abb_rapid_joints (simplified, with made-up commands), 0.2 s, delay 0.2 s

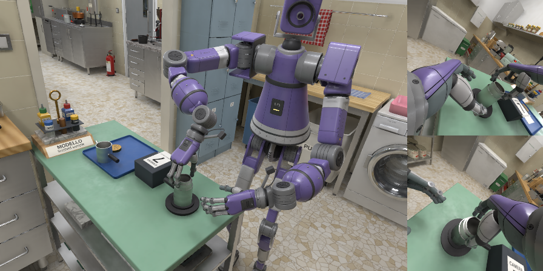R joints 96 41 -110 104 -142 63 -87, 510 -144 937, -1 1 -100, 99 -15 -1, 62, tips 16 8 124, 24 84 125, 6 85 125, -10 42 57. L joints 33 12 -21 74 87 -47 3, 505 -26 924, -16 -93 -33, -99 17 1, 80, tips 15 1 124, 21 -94 125, 4 -95 125, -12 -95 122. Torso joints 516. Base. Camera 1134 267 1486, -78 -44 -45, -52 85 8
T_ROB_R: MoveAbsJ [96.0,40.7,-110.4,104.3,-142.2,63.4,-86.8], v10, fine, tool0;
T_ROB_R: g_MoveTo 61.9;
T_ROB_R: Set_thumb [15.6,7.5,124.2];
T_ROB_R: Set_index [24.1,84.2,125.3];
T_ROB_R: Set_middle [5.8,84.5,125.2];
T_ROB_R: Set_ring [-10.2,42.3,56.5];
T_ROB_L: MoveAbsJ [33.1,12.3,-21.4,73.5,87.2,-46.6,2.5], v10, fine, tool0;
T_ROB_L: g_MoveTo 80.2;
T_ROB_L: Set_thumb [14.7,0.7,124.2];
T_ROB_L: Set_index [20.9,-94.2,125.3];
T_ROB_L: Set_middle [4.1,-94.8,125.3];
T_ROB_L: Set_ring [-12.4,-94.9,121.6];
Set_torso [516.2];
Set_base [0.0,0.0,0.0];

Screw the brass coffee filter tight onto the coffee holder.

T_ROB_R: MoveAbsJ [100.5,48.6,-110.0,110.6,-138.8,67.3,-86.6], v200, fine, tool0;
T_ROB_R: g_MoveTo 65.7;
T_ROB_R: Set_thumb [15.5,6.6,124.2];
T_ROB_R: Set_index [24.0,86.4,125.2];
T_ROB_R: Set_middle [5.8,87.1,125.2];
T_ROB_R: Set_ring [-10.2,40.1,65.4];
T_ROB_L: MoveAbsJ [32.8,5.5,-21.6,67.1,94.1,-40.0,0.8], v150, fine, tool0;
T_ROB_L: g_MoveTo 79.9;
T_ROB_L: Set_thumb [15.0,0.9,124.4];
T_ROB_L: Set_index [20.9,-94.4,125.3];
T_ROB_L: Set_middle [4.1,-95.2,125.3];
T_ROB_L: Set_ring [-12.5,-94.8,121.6];
Set_base [-0.1,-0.2,0.0];
